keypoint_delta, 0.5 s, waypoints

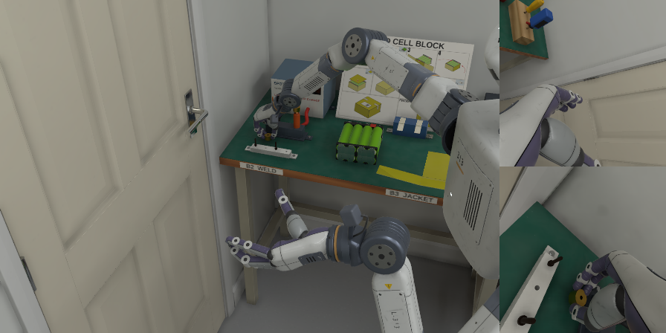R 3 1048 1627, 9 98 18, -89 0 46, 18, tips 15 29 124, 24 61 125, 6 62 126, -10 40 58, -21 40 53. L -23 644 734, -61 -8 79, 73 -44 52, 96, tips 15 12 123, 21 -106 124, 4 -106 125, -13 -107 122, -28 -104 102. Camera 1073, -3 59 81, 100 6 0

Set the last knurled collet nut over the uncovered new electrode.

R498392498488501507513501494t500507498i499497499m500495498r500502498l500501499 L501499499
